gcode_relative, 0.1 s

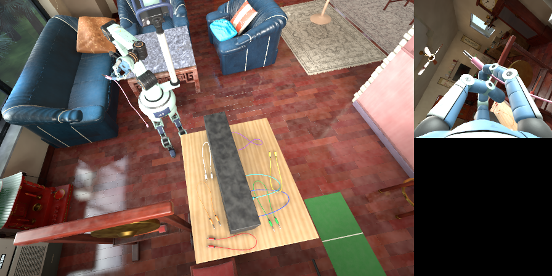R 309 -137 637, 68 -73 6, 3 -5 -100, 13, tips 0 28 99, 6 4 146, -7 4 146. Base. Camera 1230 59 1254, -50 13 -86, 40 91 -9

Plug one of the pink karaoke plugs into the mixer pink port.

G91 G1 X0.0 Y0.0 Z0.0 A0.0 B0.0 C0.0 S17.9
M100 (base) -0.5 4.6 -0.1
